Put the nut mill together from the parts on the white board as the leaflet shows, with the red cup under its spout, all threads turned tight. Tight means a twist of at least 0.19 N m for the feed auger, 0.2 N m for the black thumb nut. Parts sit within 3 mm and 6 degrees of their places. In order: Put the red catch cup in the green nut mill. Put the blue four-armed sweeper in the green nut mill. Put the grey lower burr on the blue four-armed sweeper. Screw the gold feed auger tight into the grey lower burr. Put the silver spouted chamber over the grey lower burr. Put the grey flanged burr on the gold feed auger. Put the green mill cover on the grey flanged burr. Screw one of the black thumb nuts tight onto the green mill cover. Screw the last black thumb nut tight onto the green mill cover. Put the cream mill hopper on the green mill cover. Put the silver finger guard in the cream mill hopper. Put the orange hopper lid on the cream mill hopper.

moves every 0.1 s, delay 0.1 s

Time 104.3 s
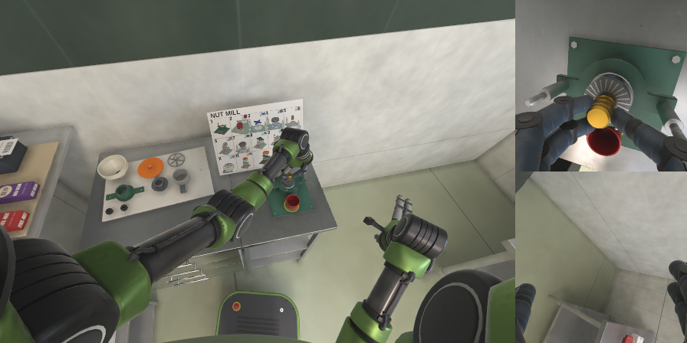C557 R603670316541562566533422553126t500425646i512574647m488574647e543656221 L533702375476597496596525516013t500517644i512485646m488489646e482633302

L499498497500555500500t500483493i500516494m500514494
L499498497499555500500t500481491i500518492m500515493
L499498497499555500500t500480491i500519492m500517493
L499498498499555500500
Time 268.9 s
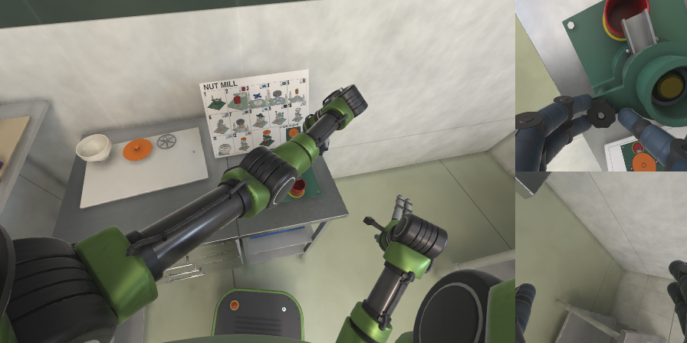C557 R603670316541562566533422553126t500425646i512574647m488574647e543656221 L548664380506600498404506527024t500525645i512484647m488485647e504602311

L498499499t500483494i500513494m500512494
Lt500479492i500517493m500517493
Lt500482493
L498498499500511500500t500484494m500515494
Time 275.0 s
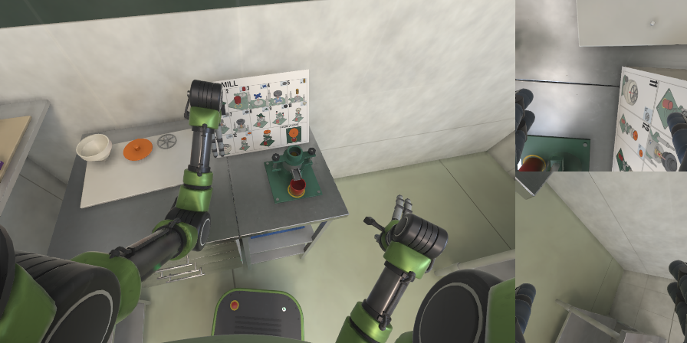C557 R603670316541562566533422553126t500425646i512574647m488574647e543656221 L460653385499600497480503598126t500575645i512426647m488426647e453645298

L432504503501486500500
L432504504500487500500
L433504504501487500500
L433504503501488501500
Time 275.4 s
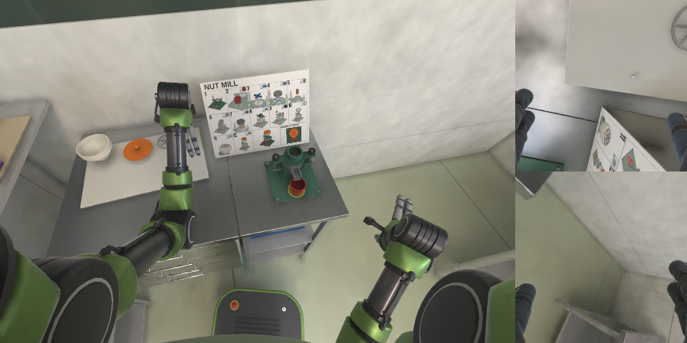C557 R603670316541562566533422553126t500425646i512574647m488574647e544656221 L436655386500600498464502593126t500575645i512426647m488426647e445645298

L433504503501488501500
L433504503501488501500
L433503503501488501500
L433503503501489501500
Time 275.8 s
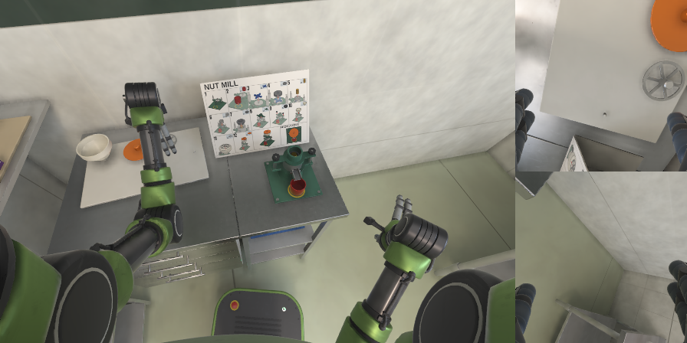C557 R603670316541562566533422553126t500425646i512574647m488574647e544656221 L412657388500600498450501587126t500575645i512426647m488426647e436643299

L433504502500489500500
L433504503501490500500
L433504502501490500500
L434503502501491501500
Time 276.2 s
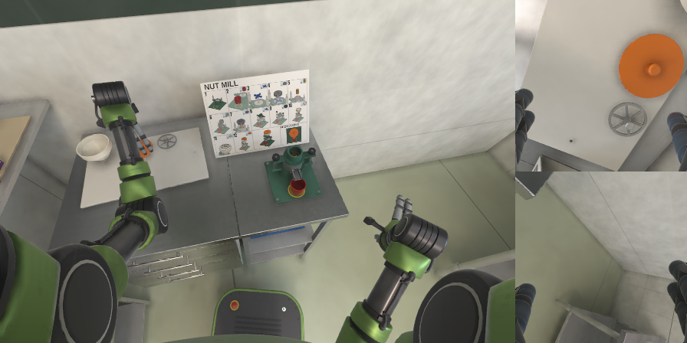C557 R603670316541562566533422553126t500425646i512574647m488574647e544656221 L387659389500600498439501579126t500575645i512426647m488426647e426639302

L434503502501491501500
L434504503501492501500
L435506503501492500500
L439508502501492500500
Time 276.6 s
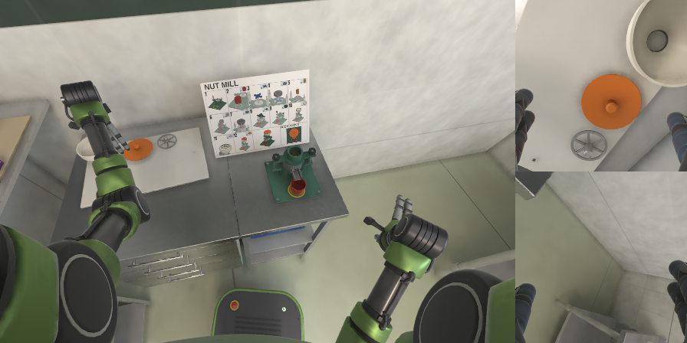C557 R603670316542562566533422553126t500425646i512574647m488574647e544656221 L363661390500600499431501572126t500575645i512426647m488426647e415632306

L445509502501492501500
L454510501501493501500
L465510501501495501500
L480507500501497501500
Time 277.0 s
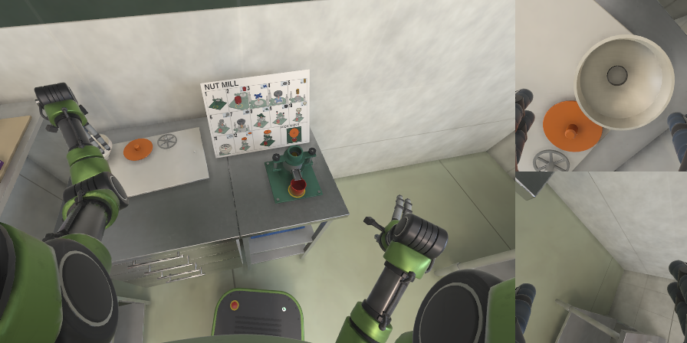C557 R604670316542562566533422553126t500425646i512574647m488574647e544656221 L343664391501600499424501565126t500575645i512426647m488426647e404622309

L492503500
L499500499
hold
hold
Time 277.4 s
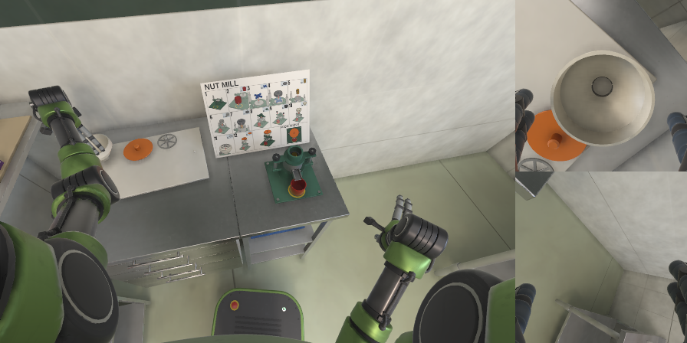C557 R604670316542562566533422553126t500425646i512574647m488574647e544656221 L337666391500600500422500563126t500575645i512426647m488426647e401619310

hold
hold
L502498499
L502498500
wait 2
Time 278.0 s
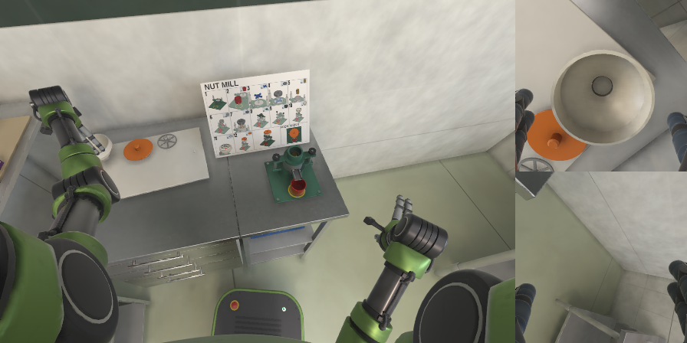C557 R604670316542562566533422553126t500425646i512574647m488574647e544656221 L337666391500600500422500563126t500575645i512426647m488426647e401619310

hold
L502505499
L502512499
L502518499
L501517499
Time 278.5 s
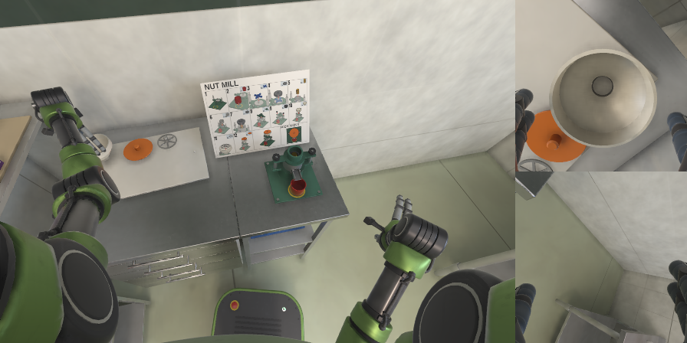C557 R604670316542562566533422553126t500425646i512574647m488574647e544656221 L338668391500600500422500563126t500575645i512426647m488426647e402619310

L501514499
L501509499
hold
hold
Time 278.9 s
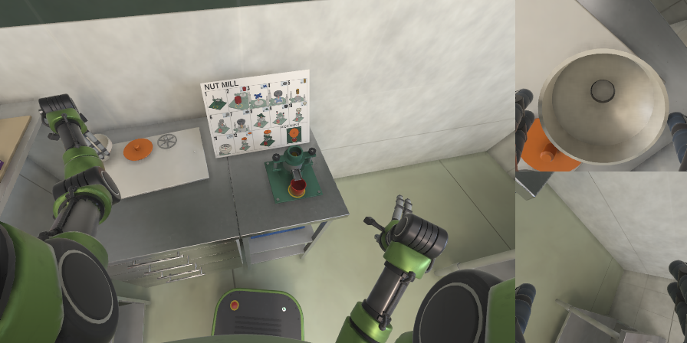C557 R604670316542562566533422553126t500425646i512574647m488574647e544656221 L338674391500600500422500563126t500575645i512426647m488426647e402620310

hold
Lt500494500i500505500m500505500
hold
Li500505500m500505500
Lt500495500i500504500m500504500
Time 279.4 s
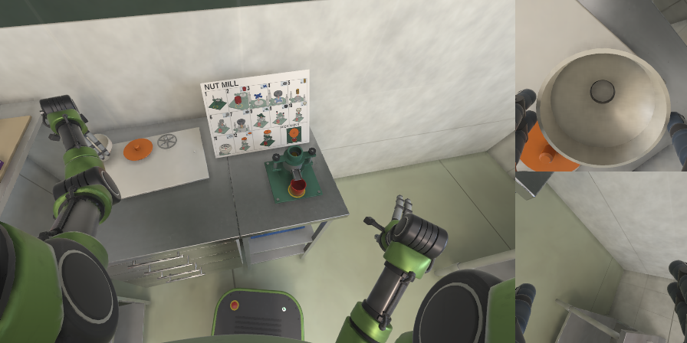C557 R604670316542562566533422553126t500425646i512574647m488574647e544656221 L338674391500600500422500563124t500571645i512430647m488430647e402620310

Lt500494500i500504500m500504500
Li500504500m500504500
Lt500500501i500499500m500501500
Lt500493502i500505501m500504501
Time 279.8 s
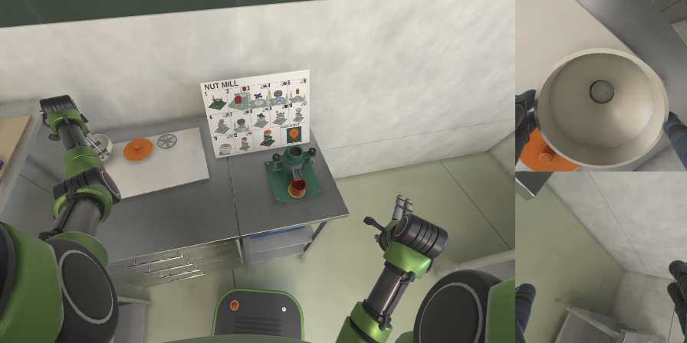C557 R604670316542562566533422553126t500425646i512574647m488574647e544656221 L338675391500600500422500563116t500567645i512434647m488434647e402620310

Lt500485503i500510502m500509502
L501499498t500479503i500515503m500514503
L501498498m500514503
L501497498i500515502m500515502
L501493498t500482502
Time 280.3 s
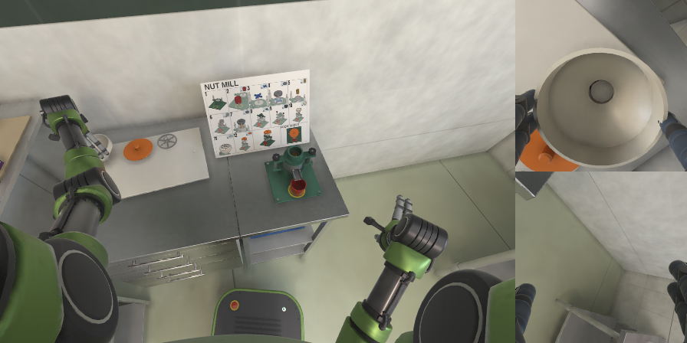C557 R604670316542562566533422553126t500425646i512574647m488574647e544656221 L338674391500600500422500563113t500564646i512434647m488435647e402620310

L501488499
L501483499
L502481499
L502483499
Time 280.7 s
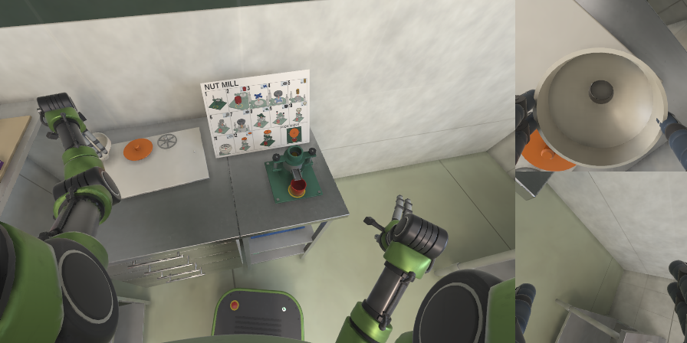C557 R604670316542562566533422553126t500425646i512574647m488574647e544656221 L338672391500600500422500563112t500564646i512434646m488435647e402620310

L501489499
hold
hold
hold
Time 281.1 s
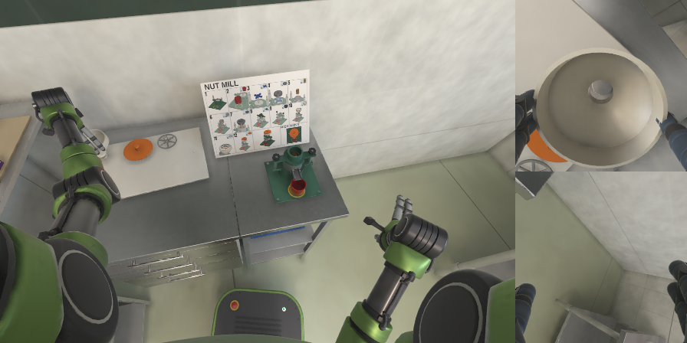C557 R604670316542562566533422553126t500425646i512574647m488574647e544656221 L338668391500600500422500563112t500564646i512434646m488435647e402619310

L513493497
L526488496
L543484494
L553481493500501500500
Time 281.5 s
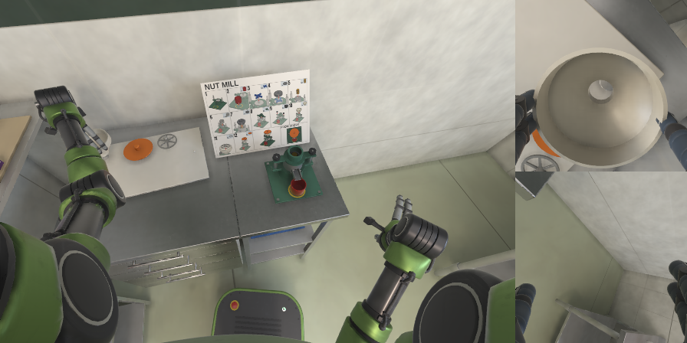C557 R604670316542562566533422553126t500425646i512574647m488574647e544656221 L343666391500600500422500563112t500564646i512434646m488435647e404622309

L560481491
L564482491499501500500
L566483491499501500500
L567483491
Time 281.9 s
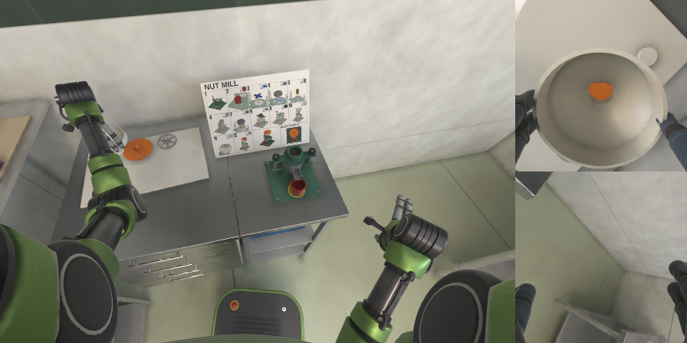C557 R603670316542562566533422553126t500425646i512574647m488574647e544656221 L364659388500600500423499564112t500564646i512434646m488435647e414632306

L567483491499501499500
L567483491499501499500
L566483491
L567484491
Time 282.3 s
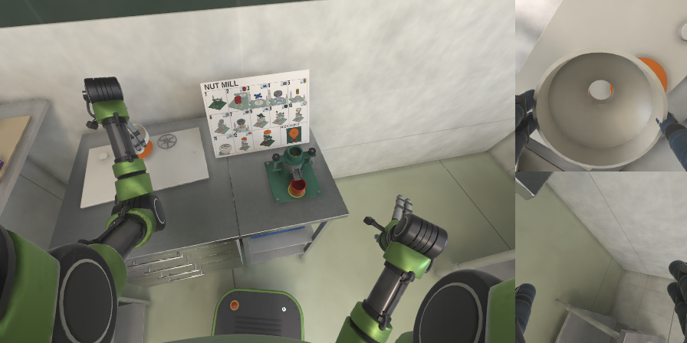C557 R603670316542562566533422553126t500425646i512574647m488574647e544656221 L387654386500600500424500565112t500564646i512434646m488435647e425638303

L567484491499501499500i500516503m500516503
L567484491
L566484491
L566484491499501500500
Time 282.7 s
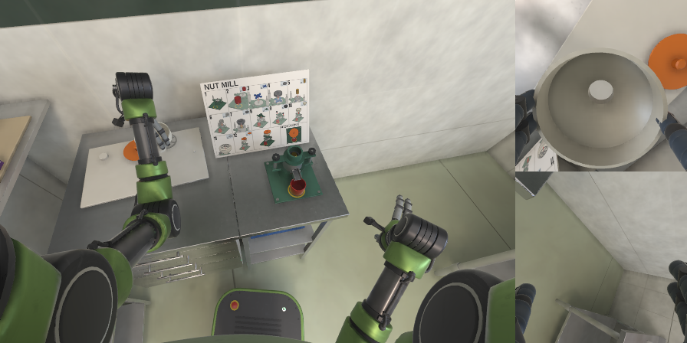C557 R603670316542562566533422553126t500425646i512574647m488574647e544656221 L411648383500600500424500565112t500564646i512434646m488435647e435641302

L567484492499502500500
L567484492499502499500
L567485493499503499500
L566487494499504499500
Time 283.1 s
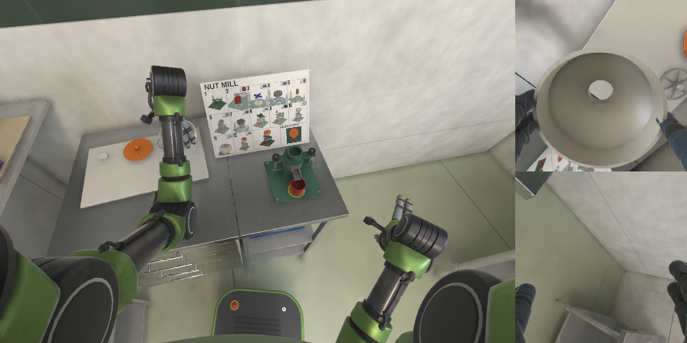C557 R603670316542562566533422553126t500425646i512574647m488574647e544656221 L435643381500600499426501567112t500564646i512434646m488435647e446642302

L567490496499507499500
L567492497500509500500
L567494498500510500500
L567494499500510500500
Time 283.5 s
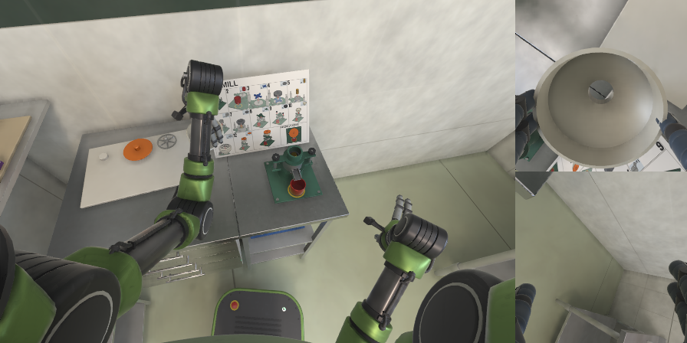C557 R603670316542562566533422553126t500425646i512574647m488574647e544656221 L459640380500600499432501573112t500564646i512434646m488435647e456640304

L567494499500510499500
L567493498500509499500
L567492497501508499500
L567491496501507499500
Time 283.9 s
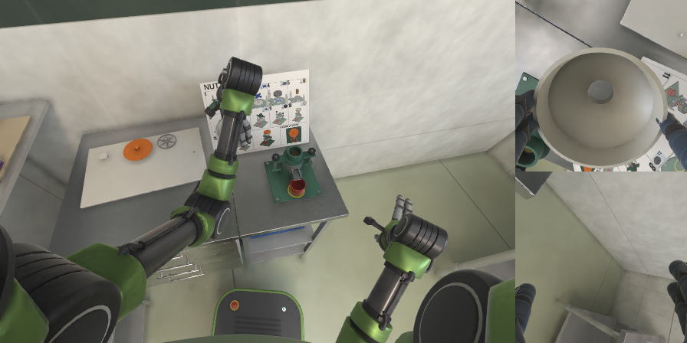C557 R603670316542562566533422553126t500425646i512574647m488574647e543656221 L483638380500600499441501581112t500564646i512434646m488435647e467637305

L567491495500507499500
L566492494500506499500
L565493493500504500500
L562496492500503500500
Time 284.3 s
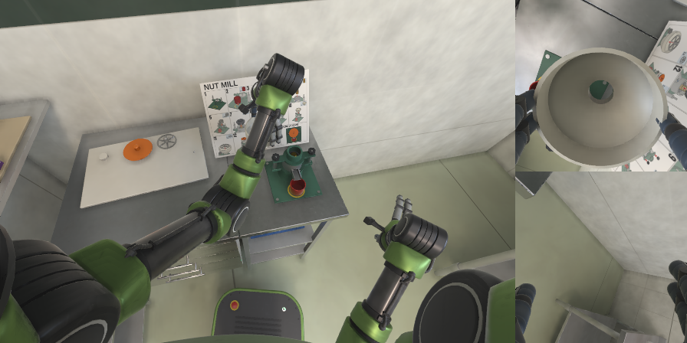C557 R603670316542562566533422553126t500425646i512574647m488574647e543656221 L507635379500600499447501585112t500564646i512434646m488435647e479632305

L556502492
L548508493500502499500
L537510494
L527509495500501499500
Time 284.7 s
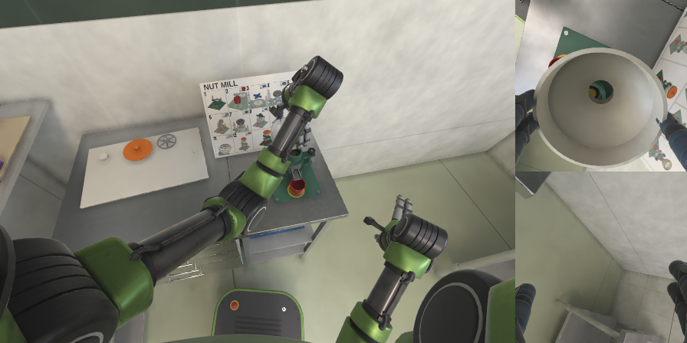C557 R603670316541562566533422553126t500425646i512574647m488574647e543656221 L527637377500600498450501586112t500564646i512434646m488435647e489626305

L515505497
L506502498
hold
hold
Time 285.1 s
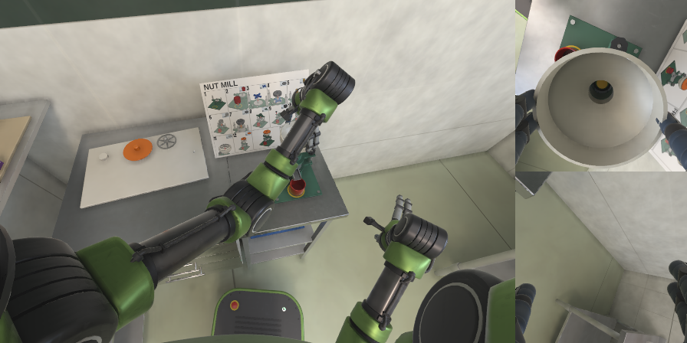C557 R603670316541562566533422553126t500425646i512574647m488574647e543656221 L533639376500600498450502587112t500564646i512434646m488435647e493624304

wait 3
L497499499
hold
L497499499
hold
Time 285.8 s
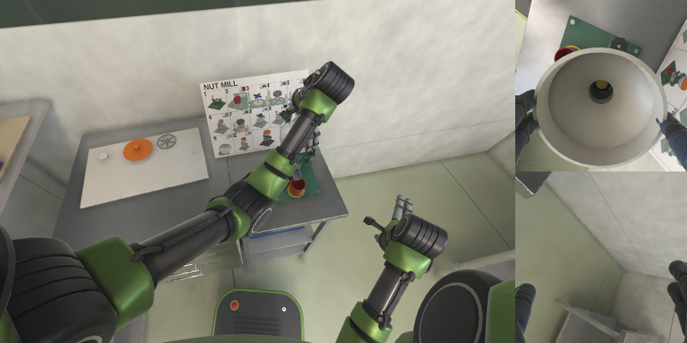C557 R603670316541562566533422553126t500425646i512574647m488574647e543656221 L532639376500600498450502587112t500564646i512434646m488435647e493624304

hold
L499500499
L500502500
L500505500499500500500
L499507499
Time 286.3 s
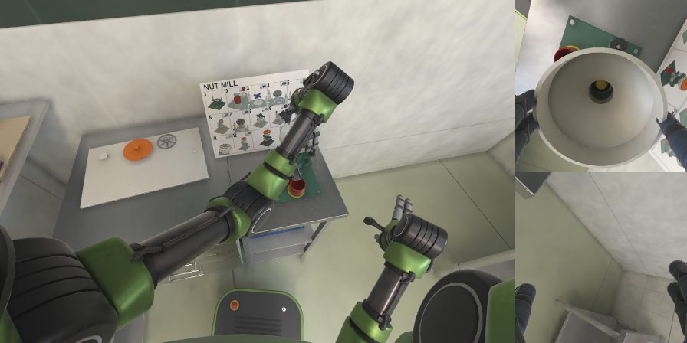C557 R603670316541562566533422553126t500425646i512574647m488574647e543656221 L532639377500600498450502587112t500564646i512434646m488435647e492625304

L499508499
L499509499
L499509499
L499509499
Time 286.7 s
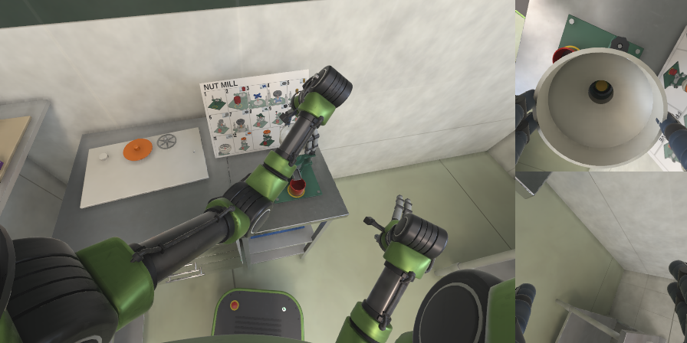C557 R603670316541562566533422553126t500425646i512574647m488574647e543656221 L532642377500600497450502587112t500564646i512434646m488435647e492625303

L499508499t500484502i500517503m500517503
L499506499
hold
hold
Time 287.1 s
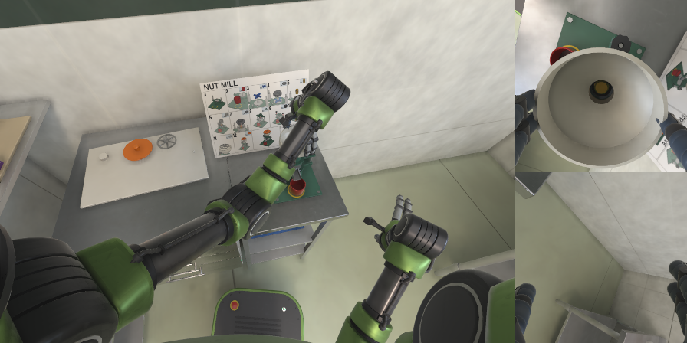C557 R603670316541562566533422553126t500425646i512574647m488574647e543656221 L533646377500600497450502587112t500564645i512435647m488435647e491626303

hold
L498500499t500491502i500508502m500508502
Lt500499500i500499500m500499500
Lt500501500i500498500m500498500
Lt500503500i500498500m500498500
Lt500504500i500497500m500497500
Lt500509500i500494500m500494500
Lt500507501
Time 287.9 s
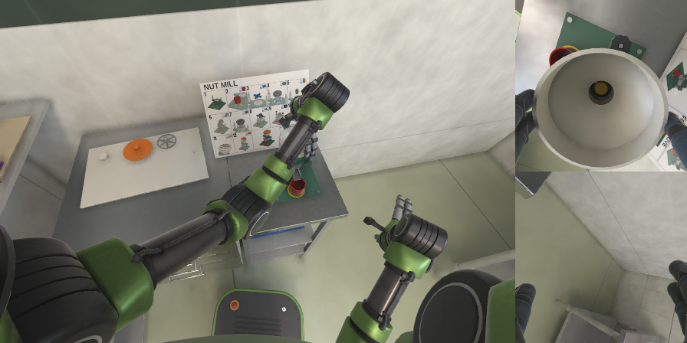C557 R603670316541562566533422553126t500425646i512574647m488574647e543656221 L532646377500600497450502587119t500568645i512431646m488432647e491627303

hold
Lm500499500
hold
hold
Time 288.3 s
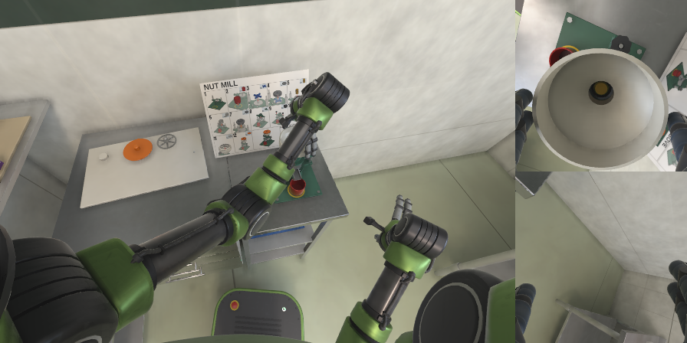C557 R603670316541562566533422553126t500425646i512574647m488574647e543656221 L532646377500600497450502587126t500575646i512426646m488426646e491627303

hold
L499495499
L499490499
L499482499
L497478499t500496499i500505500m500505500
L486477501t500488499i500513500m500512500
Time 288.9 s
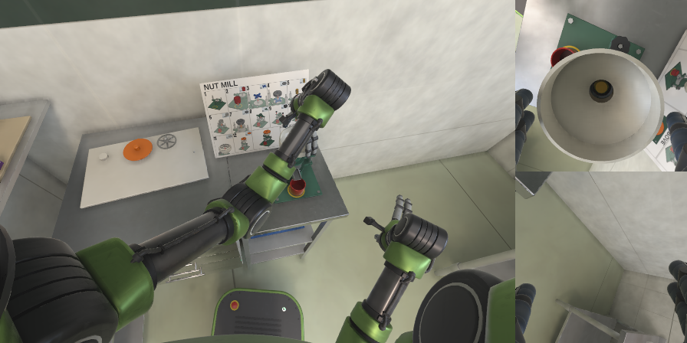C557 R603670316541562566533422553126t500425646i512574647m488574647e543656221 L532643377500600497450502587126t500575646i512426646m488426646e492626303

L472480504501499500500m500512500
L457483507501498500500t500489500i500512500m500511500
L447486508500498500500t500488500i500512500m500511500
L440492509500497500500t500487500i500512500m500512500
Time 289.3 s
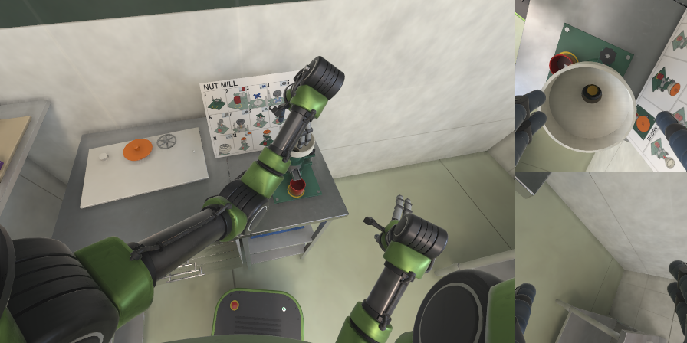C557 R603670316541562566533422553126t500425646i512574647m488574647e543656221 L524636378500600498449502586107t500563645i512439647m488439647e489626305

L437499510500496500500t500488500i500512500m500511500
L436507510500496500500t500488500i500512500m500511500
L437513510500497501500t500488500i500512500m500512500
L438517511500497501500t500488500i500512500m500512500
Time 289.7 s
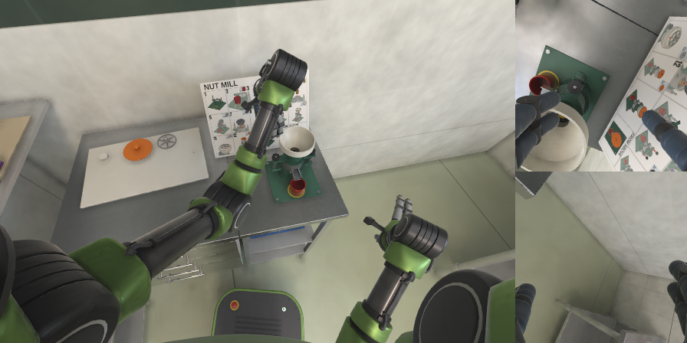C557 R603670316541562566533422553126t500425646i512574647m488574647e543656221 L503635382501600498446502584078t500548645i512454647m488452647e479630307

L439520512t500488500i500512500m500512500
L439521513t500488500i500512500m500512500
L440522514501499500500t500496500i500502500m500503500
L440522514t500495499i500504499m500504499
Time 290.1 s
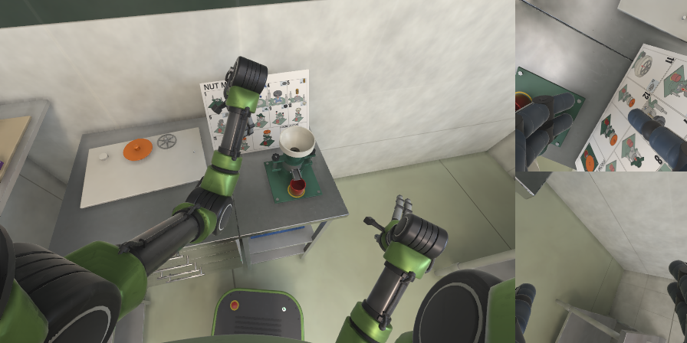C557 R603670316541562566533422553126t500425646i512574647m488574647e543656221 L481642386500600498443502582050t500534646i512468647m488466647e467636306

L440522515t500497500i500503500m500504500
L441523515t500496500i500505500m500505500
L442524517501501500500m500505500
L443525518t500494499i500504499m500504499
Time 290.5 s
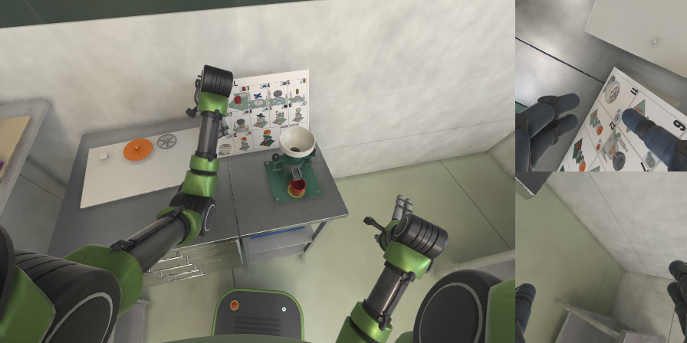C557 R603670316541562566533422553126t500425646i512574647m488574647e543656221 L460650392500600498443502582041t500529645i512472646m488471647e457639305

L443525519501502500500t500499500i500501500m500502500
L444525520501502500500
L445525521501502500500
L445526521501502501500
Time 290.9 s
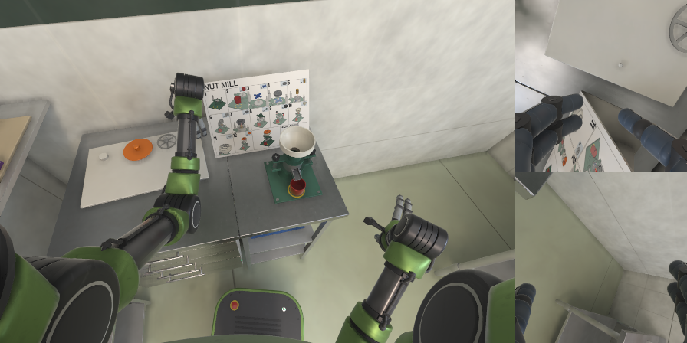C557 R603670316541562566533422553126t500425646i512574647m488574647e544656221 L439659399501600498445502583035t500526645i512474646m488474646e447639306

L445526521502502501500
L445525521502502500500
L446525521501503500500
L449523520
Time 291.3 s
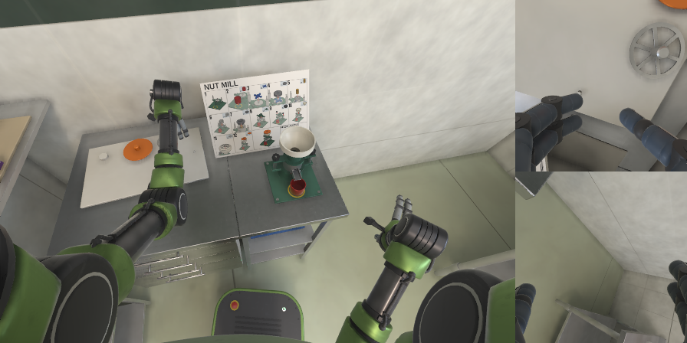C557 R603670316541562566533422553126t500425646i512574647m488574647e544656221 L420669406500600499447501585036t500527645i512474646m488474647e439636309

L454521518501502501500
L462517515502502500500
L469513511
L481507506
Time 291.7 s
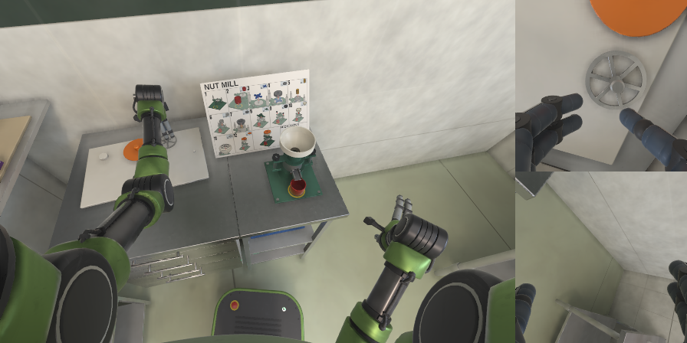C557 R603670316542562566533422553126t500425646i512574647m488574647e544656221 L402678413501600499449501586036t500527645i512474646m488474647e431630314

L492503502
hold
hold
hold
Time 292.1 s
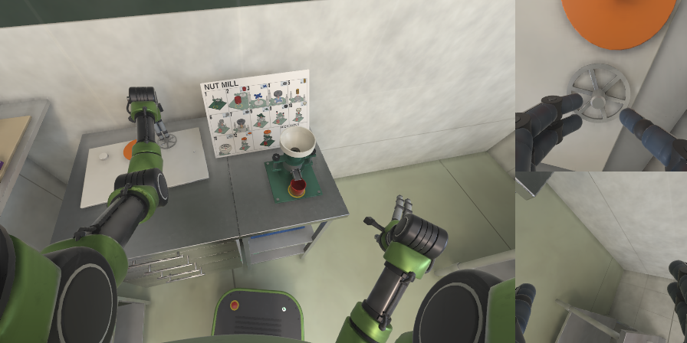C557 R603670316542562566533422553126t500425646i512574647m488574647e544656221 L397680415501600500450500586036t500527645i512474646m488474647e428627316

hold
hold
L502498499
hold
hold
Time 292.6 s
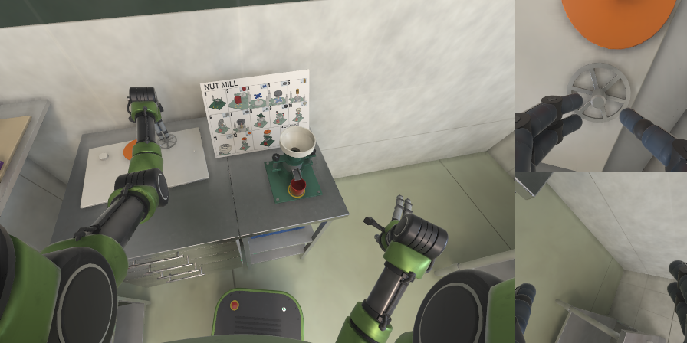C557 R603670316542562566533422553126t500425646i512574647m488574647e544656221 L398680415501600500450500586036t500527645i512474646m488474647e428627316

L501499499
hold
hold
L501507498500500501500
L501514497
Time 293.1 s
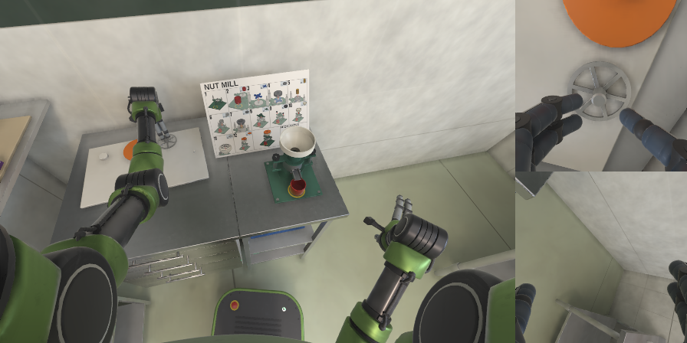C557 R603670316542562566533422553126t500425646i512574647m488574647e544656221 L398680415501600500450500586036t500527645i512474646m488474647e428627316

L501519497
L500518498
L500514499
L500509499
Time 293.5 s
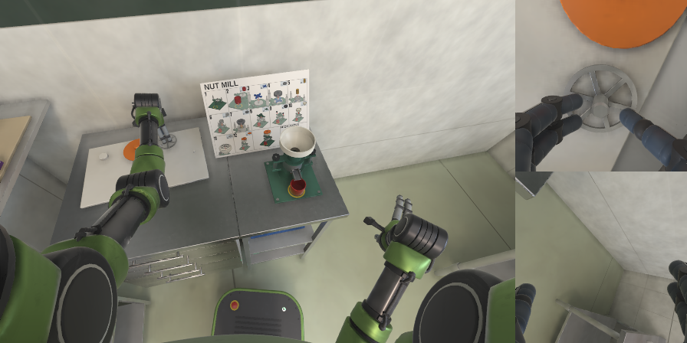C557 R603670316542562566533422553126t500425646i512574647m488574647e544656221 L398686415500600500450500586036t500527645i512474646m488474647e429628316

L500504499
hold
hold
Lt500496500i500504500m500504500
Lt500495500i500505500m500505500
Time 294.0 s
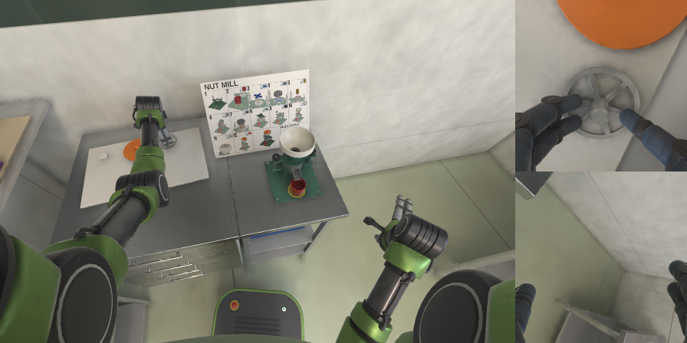C557 R603670316542562566533422553126t500425646i512574647m488574647e544656221 L398688415500600500450500586036t500527645i512474646m488474647e429628316

Lm500505500
Lt500495500i500505500m500505500
Lt500495500i500505500m500505500
Lt500495500m500505500
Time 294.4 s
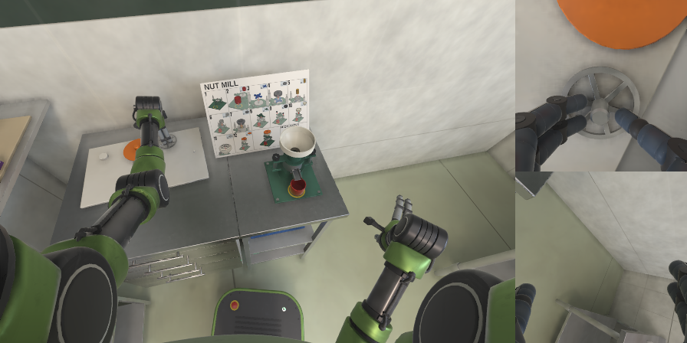C557 R603670316542562566533422553126t500425646i512574647m488574647e544656221 L398688415500600500450500586026t500522645i512479646m488479647e429628316

Lt500495500i500505500m500505500
Lt500495500i500505500m500505500
Lt500495500i500505500m500505500
Lt500501500i500505500m500505500
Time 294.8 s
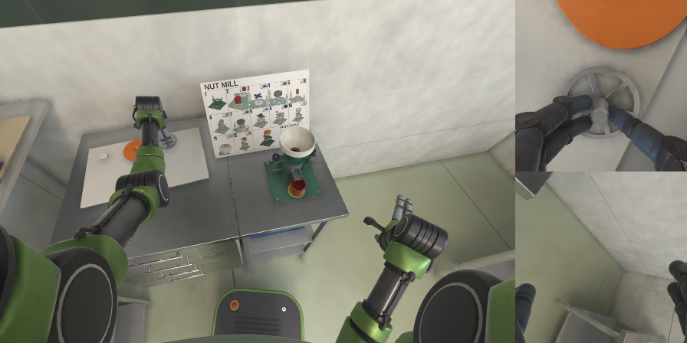C557 R603670316542562566533422553126t500425646i512574647m488574647e544656221 L398688415500600500450500586014t500516645i512484646m488485647e429628316

Lt500501500i500501500m500505500
Li500499500m500505500
Li500499500m500503500
Lt500495498i500504498m500503498
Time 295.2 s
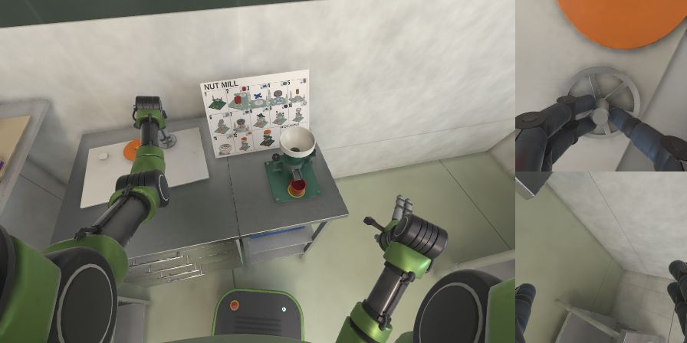C557 R603670316542562566533422553126t500425646i512574647m488574647e544656221 L398688415500600500450500586012t500516646i512486647m488490647e429628316

Lt500492497i500507498m500505498
Lt500494498i500505498m500503498
Li500505499
L501497499t500494498i500506498m500504498
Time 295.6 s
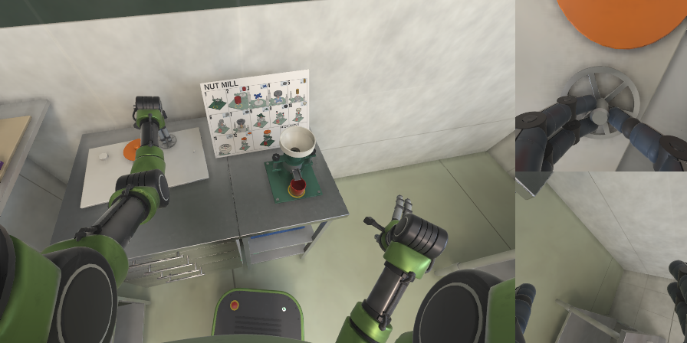C557 R603670316542562566533422553126t500425646i512574647m488574647e544656221 L398689415500600500450500586009t500515645i512487646m488491646e429628316

L501495499t500493497
L501491499
L500486499
L500483499t500494498
